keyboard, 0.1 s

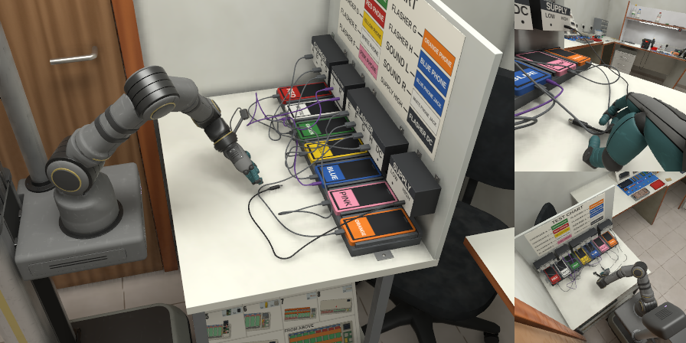R -7 929 1065, 52 84 14, 25 0 -97, 11, tips 14 23 90, 14 56 92, 6 37 62. Base. Camera 1760, -1 65 76, 100 1 0

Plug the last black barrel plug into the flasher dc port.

> d7 f2 s7 i2 q1 j1 x4
